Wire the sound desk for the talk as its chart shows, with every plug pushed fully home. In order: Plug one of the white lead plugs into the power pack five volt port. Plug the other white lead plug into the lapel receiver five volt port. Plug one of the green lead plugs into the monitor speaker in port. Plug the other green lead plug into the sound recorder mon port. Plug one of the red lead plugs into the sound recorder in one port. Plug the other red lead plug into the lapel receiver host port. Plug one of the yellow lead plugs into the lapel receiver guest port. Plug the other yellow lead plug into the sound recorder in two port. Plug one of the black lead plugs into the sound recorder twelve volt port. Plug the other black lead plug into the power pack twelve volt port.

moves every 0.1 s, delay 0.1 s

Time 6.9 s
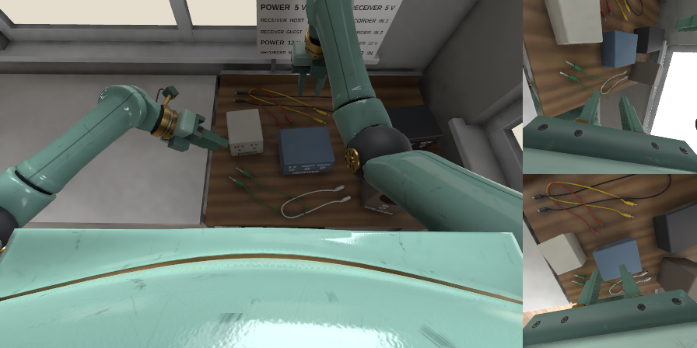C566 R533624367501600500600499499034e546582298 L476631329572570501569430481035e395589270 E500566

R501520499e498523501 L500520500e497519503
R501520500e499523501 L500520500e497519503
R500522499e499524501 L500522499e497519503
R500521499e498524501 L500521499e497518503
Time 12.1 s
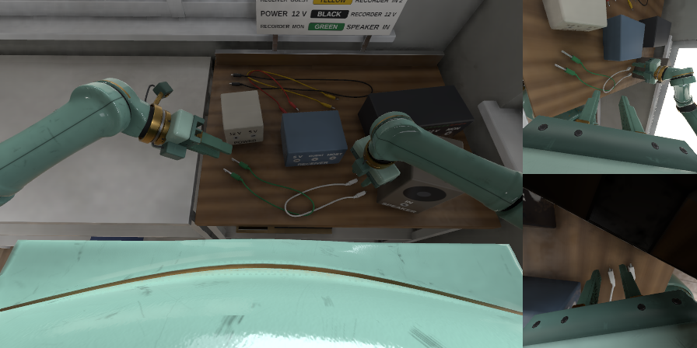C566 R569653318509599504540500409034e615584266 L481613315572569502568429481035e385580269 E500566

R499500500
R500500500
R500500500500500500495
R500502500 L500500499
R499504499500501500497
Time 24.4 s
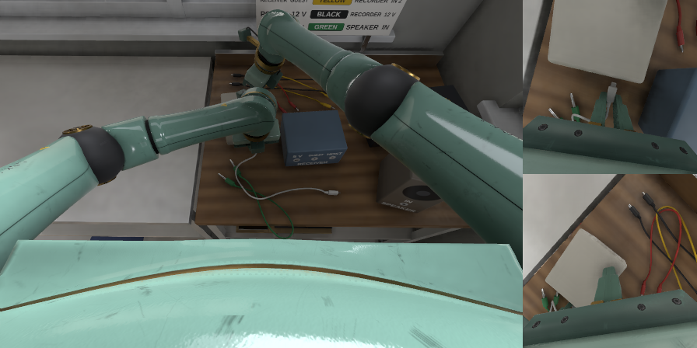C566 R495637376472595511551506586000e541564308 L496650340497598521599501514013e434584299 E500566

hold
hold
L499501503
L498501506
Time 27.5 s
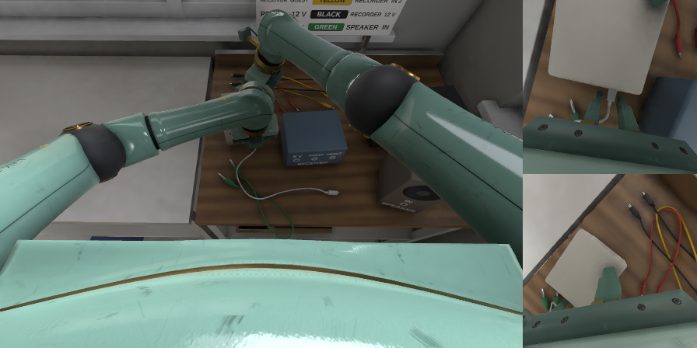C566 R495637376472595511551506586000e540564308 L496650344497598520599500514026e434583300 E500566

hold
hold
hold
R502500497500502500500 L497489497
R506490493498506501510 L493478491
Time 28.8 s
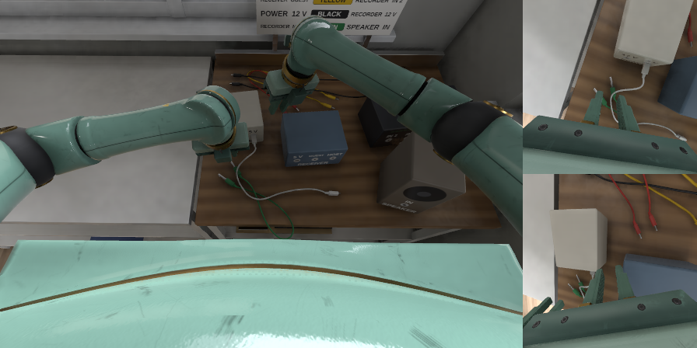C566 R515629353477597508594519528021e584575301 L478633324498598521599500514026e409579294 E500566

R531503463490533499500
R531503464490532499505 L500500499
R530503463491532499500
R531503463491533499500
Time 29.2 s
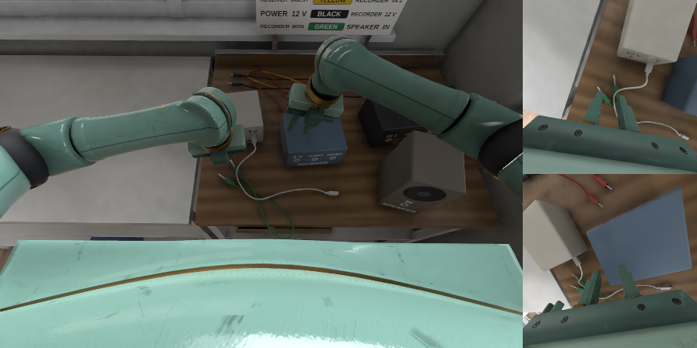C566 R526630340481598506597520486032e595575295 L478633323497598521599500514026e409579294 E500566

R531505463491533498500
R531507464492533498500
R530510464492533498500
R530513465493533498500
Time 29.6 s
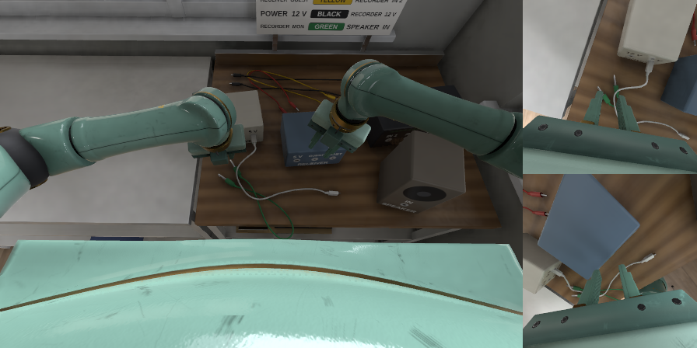C566 R538632325485599503580514442032e608574286 L478633323497598520599500514026e409579294 E500566

R528519467493533497500
R525524470494533497500
R519529477494531497500
R514533484495528498500
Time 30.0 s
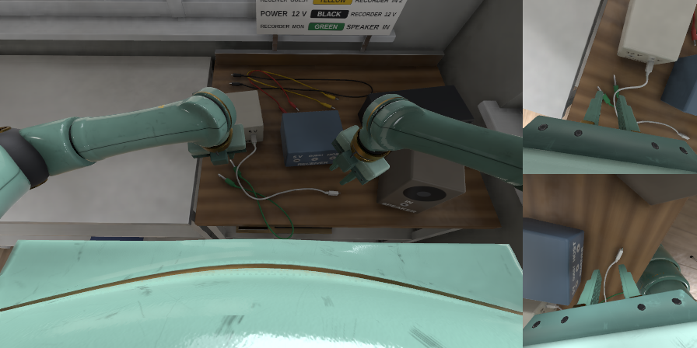C566 R551640310490599500539504408032e618574274 L478633323497598520599500514026e409579294 E500566

R507530492497518498500
R502523496499509499500
R500513499
hold
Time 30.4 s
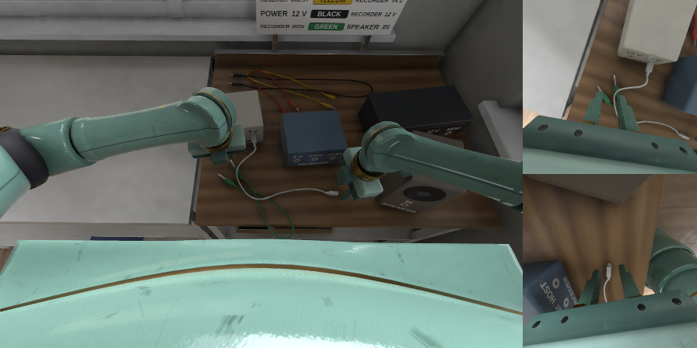C566 R554651307492600498517499402032e617577271 L478633323497598520599500514026e409579294 E500566

hold
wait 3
L500499499
L500498498
hold
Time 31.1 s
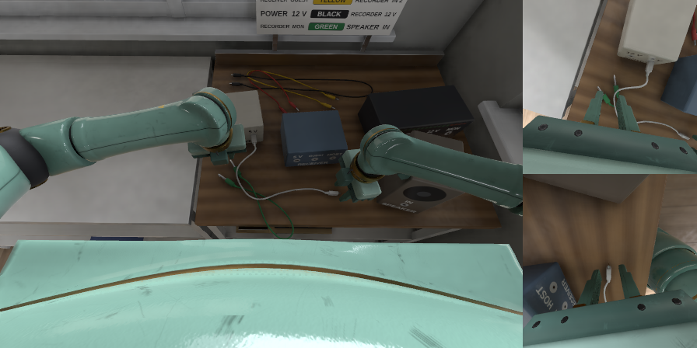C566 R554652307492600498517500401032e617578271 L478633323497598520599500514026e409579294 E500566

hold
L500500500
R500500499500500500497
R500502500500501500500
R499504500500502500500
R499505501500502500500
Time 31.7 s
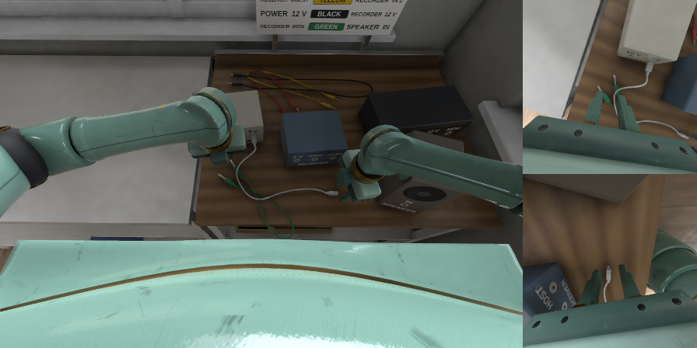C566 R554653307492600498517500401032e617578271 L478632323497598520599500514026e409579294 E500566

R499505501501502500500
R500505501501502500496
R500504500
R500504500
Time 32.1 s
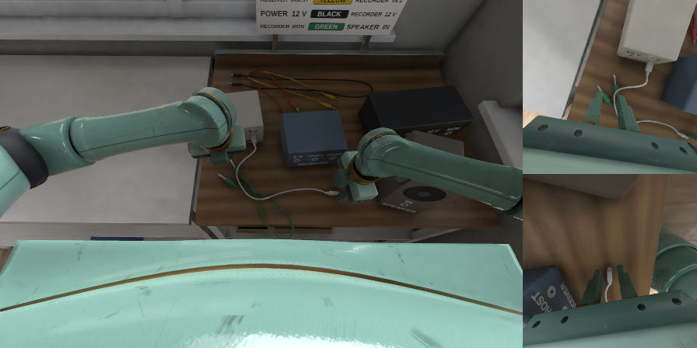C566 R554655307492600499513500401027e616579271 L478632323497598520599500514026e409579294 E500566

R500505500
R500505499
R500505499
R500505500
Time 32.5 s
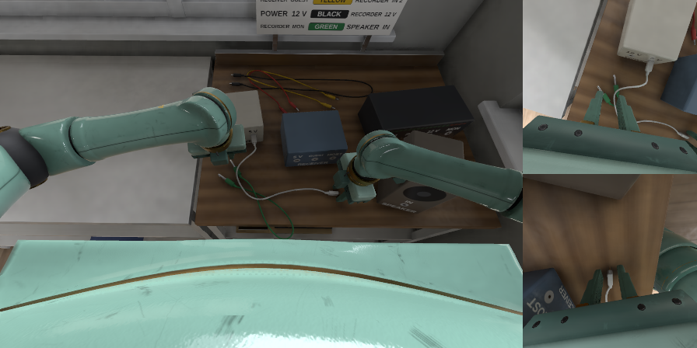C566 R554657307492600499513500401027e616580270 L478632323497598520599500514026e409579294 E500566

R499505500
R499505500
R500500500
hold
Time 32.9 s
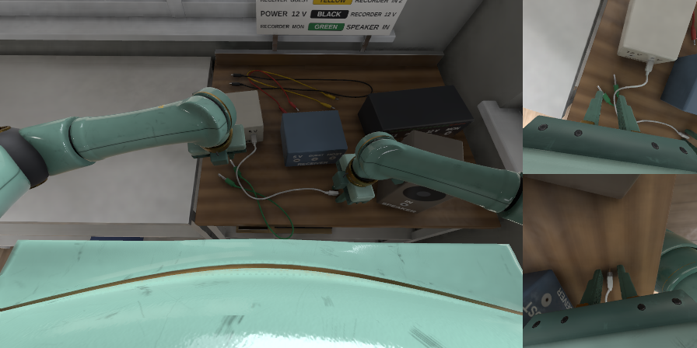C566 R554658308492600499514500401027e615581271 L478632323497598521599500514026e409579295 E500566

hold
hold
hold
hold
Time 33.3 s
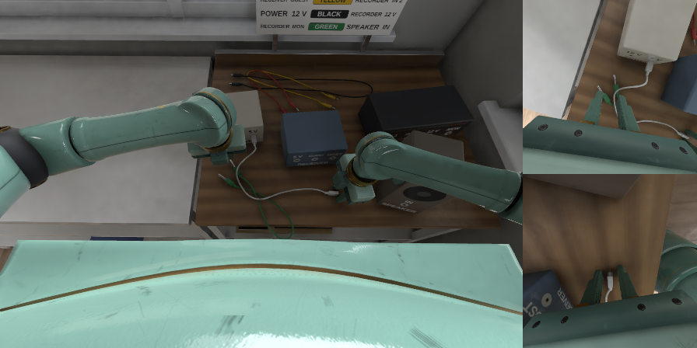C566 R554658307492600499513500401027e615581270 L478632323497598520599500514026e409579294 E500566

R499499499
R499499499500500500473
hold
R500499500
hold
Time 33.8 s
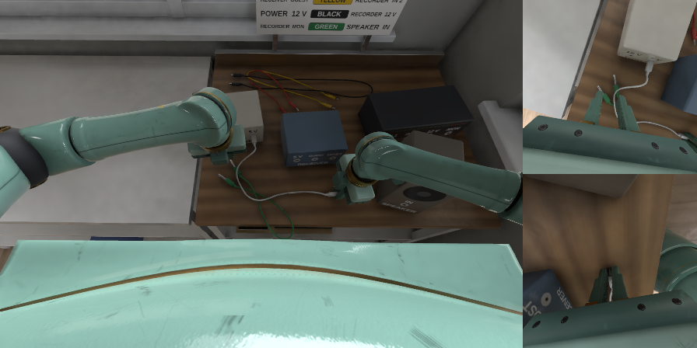C566 R553658307492600499513500401008e615581270 L478632323497598520599500514026e409579294 E500566

hold
hold
R500489500501498501500 L510496498500501499500
R499477500502496503500 L521493496499502498503
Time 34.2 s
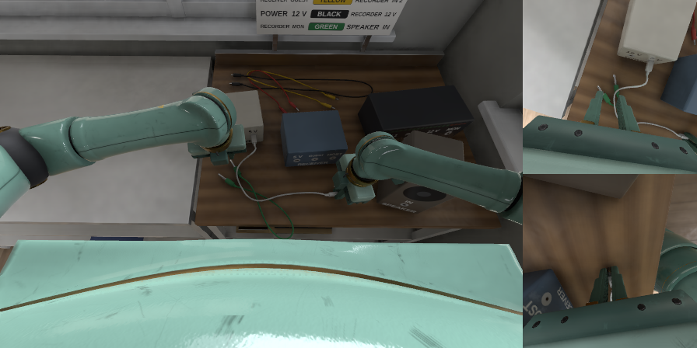C566 R554656307491600499514501401008e616580270 L479632322498598520599500513026e411579295 E500566

R499468501506489508500 L530490494497505495500
R498466502510482512500 L534489493495509491500
R497463502513478514500 L537488492494511489500
R497461502516477515500 L539488492494511488500
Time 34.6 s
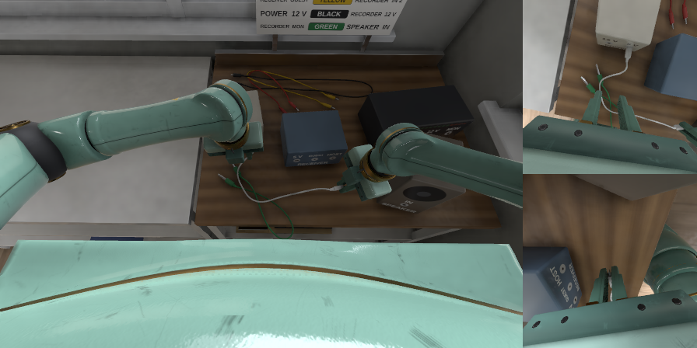C566 R553644308478597507531514406008e622574267 L491628320508599515600491505029e415580297 E500566

R498460503517477515500 L539488492495512487500
R500459504519477514500 L539487492495512486504
R501459505520478513500 L538487492496511486500
R503460505521479512500 L538487491496511486500e518509497
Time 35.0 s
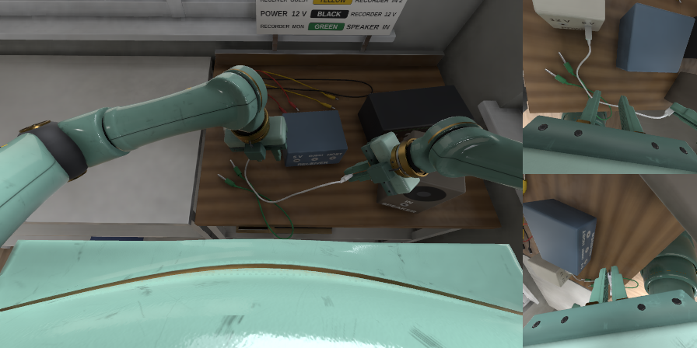C566 R552627309455587519554544428008e632562258 L508623317528596504596473489033e422581298 E500566

R506463506521481511500 L539487491497511486500e519510496
R510468508520484510500 L539487492497511486500e520509496
R510482507514490507500 L538487492498511486500e520509496
R509494506507496503500 L538486492499510485500
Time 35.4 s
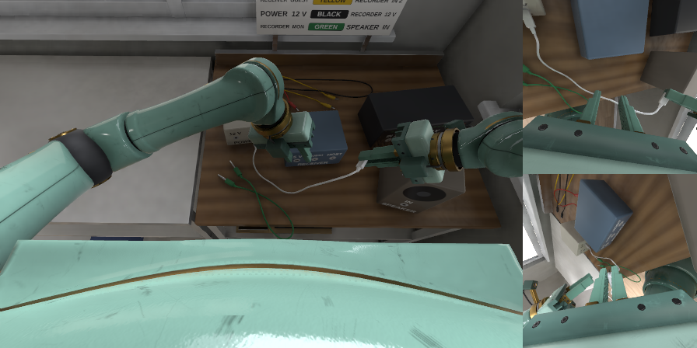C566 R555613312437573528560568459008e637549250 L524618314546589494586454477033e430585297 E500566

R505500504503499501500 L538486492499510484500
L537486492499510485500
L535486492499509485500
L532487493500507487500
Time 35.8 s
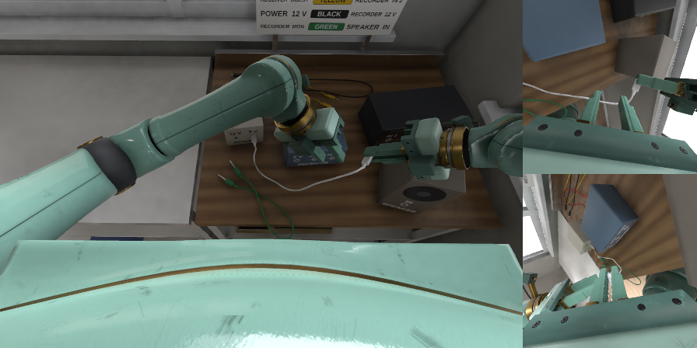C566 R557613313436570530560571463008e638547248 L542611310564575483567435465033e441588295 E500566

L527490495501504491500
L520493496501502496500
L511496497
hold
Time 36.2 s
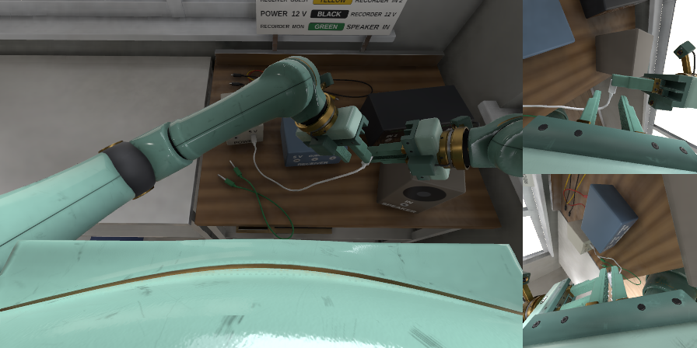C566 R557613313436570530560571463008e638547248 L550608309569570481560430462033e447589294 E500566

hold
hold
hold
L504503499499500499493
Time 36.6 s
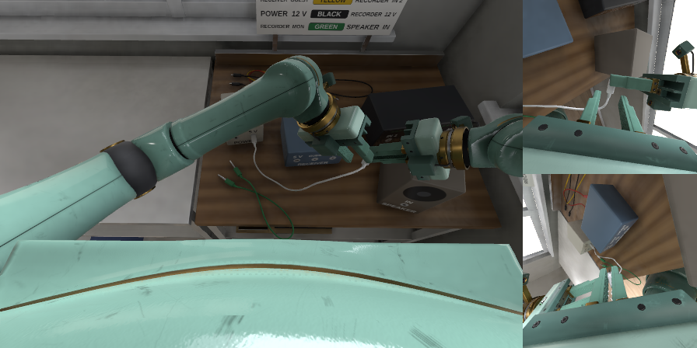C566 R557613313436570530560571463008e638547248 L550608309569570481560430462033e447589294 E500566

L508506499
L510508498
L509508498
L507507498
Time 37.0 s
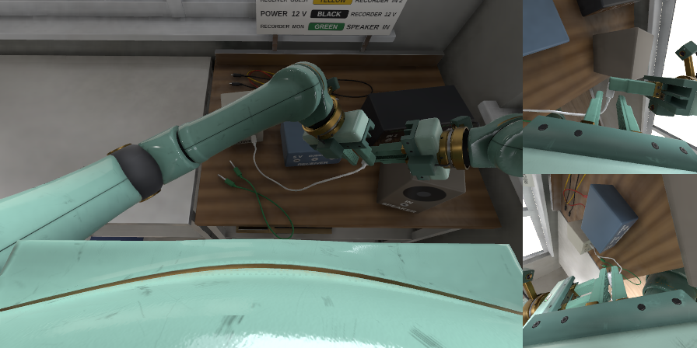C566 R557613313436570530560571463008e638547248 L554611308570569480560429463026e450589293 E500566

L505505498
L503503499
hold
hold
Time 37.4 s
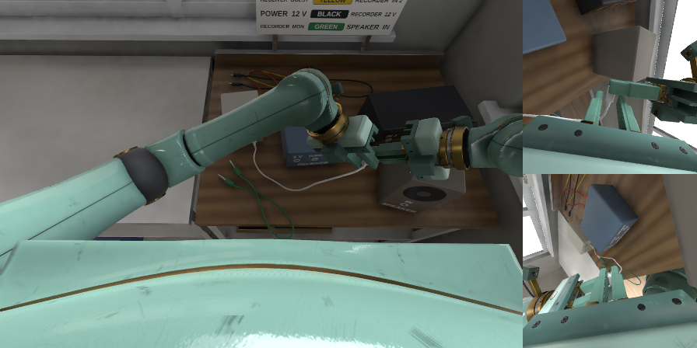C566 R557613313436570530560571463008e638547249 L556613308570569480560429463026e452590292 E500566

L500499499500500500474
hold
hold
L500499500
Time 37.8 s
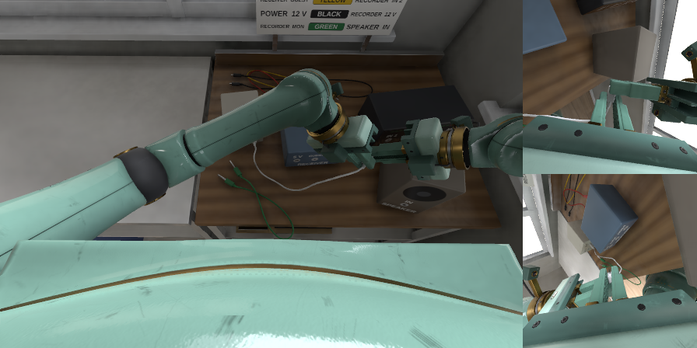C566 R557613313436570530560571463008e638546248 L556613308570569481560429463013e452590292 E500566

hold
hold
R500500499500500500522
hold
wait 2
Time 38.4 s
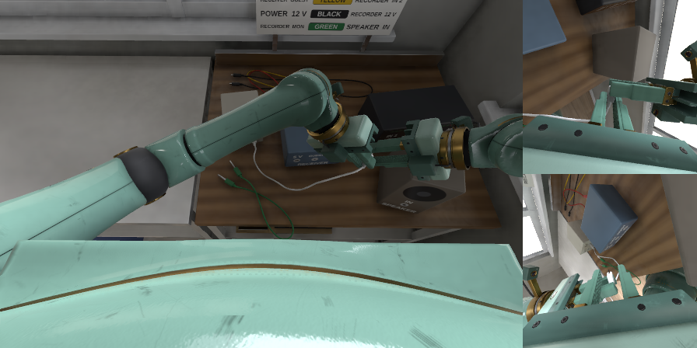C566 R557613313436570530560571462030e638546248 L556612308570569480560429463013e452590292 E500566

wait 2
R505492500 L490504502500499502500
R507486502499499498500 L480508505500497506500e488502500
R496491514496497494500 L475511507501492514500
R481502528494495491500 L474512508502487522500
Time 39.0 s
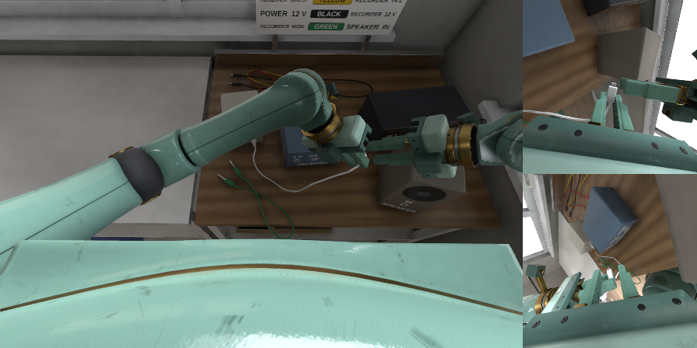C566 R559610314437572529562569462030e638546250 L550615309566573483565432465013e448590293 E500566

R473511537493493489500 L473513510504483527500
R471514536492493488500 L473513510505481528500
R469515534492493488500 L472513509507480527500
R468517533492493488500 L472512509508480526500
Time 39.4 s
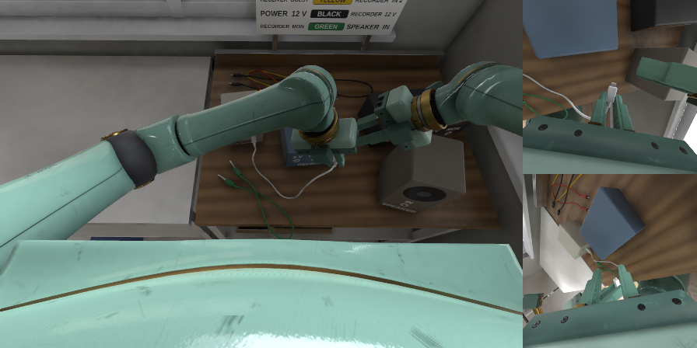C566 R549614327445582516573557462030e629560266 L541620312541591498589459479013e449584298 E500566

R468518532492493488500 L474512509509480524500
R469519532491493489470 L477512509510482521500
R470520532491492489500 L482513508508488514500
R471522531492492490500 L488513507504494508500
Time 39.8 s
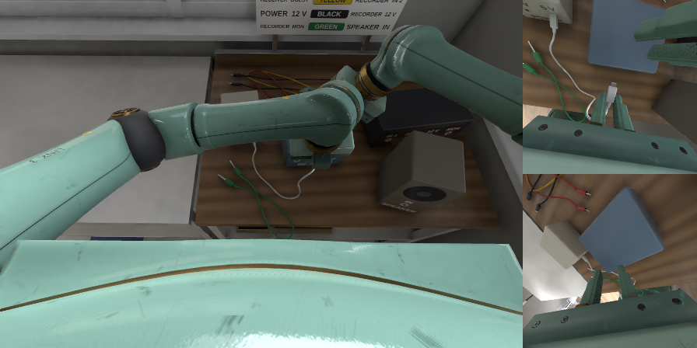C566 R536621341458591500585539464012e609568290 L530626316506598517600493503013e455578302 E500566

R473524528492493490500 L494509503
R478526523493494491500 L498503500
R486524514496496495500
R494520506499498498500
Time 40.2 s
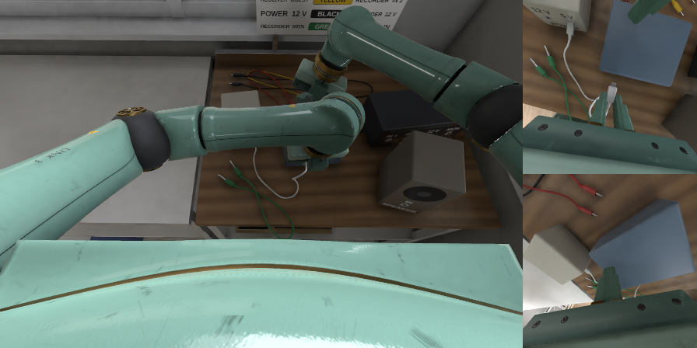C566 R525631353472595484593522470000e584568305 L527629318498598521600500508013e456578302 E500566

R499512502
hold
hold
hold
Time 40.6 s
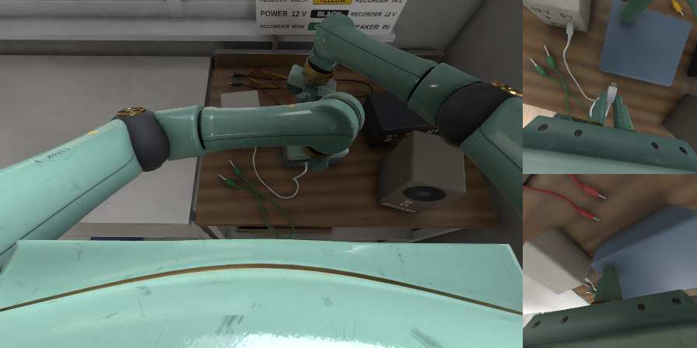C566 R524637355474595482594520472000e577569306 L527629318498598521600500508013e455578302 E500566

L500506500
L499514500
L499520500
L499524500
